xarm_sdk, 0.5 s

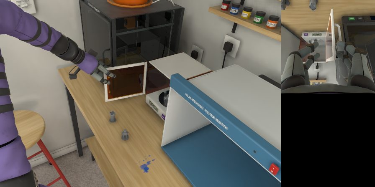R 631 -1 215, 49 -50 -72, 71 70 0, 49, tips 18 -32 146, 18 32 146, -18 32 146, -18 -32 146. Camera -126 -309 742, 78 16 -61, 24 -97 5
arm.set_servo_cartesian([630.9, -1.0, 215.0, -179.7, 44.3, 134.9])
arm.set_gripper_position(330)
arm.move_thumb(18.4, -32.5, 146.4)
arm.move_index(18.4, 32.4, 146.3)
arm.move_middle(-18.4, 32.3, 146.3)
arm.move_ring(-18.4, -32.3, 146.3)

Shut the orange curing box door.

arm.set_servo_cartesian([565.0, -64.8, 218.7, -179.9, 32.0, 130.6])
arm.set_gripper_position(331)
arm.move_thumb(18.4, -32.2, 146.5)
arm.move_index(18.4, 32.1, 146.4)
arm.move_middle(-18.4, 31.9, 146.3)
arm.move_ring(-18.4, -31.9, 146.3)
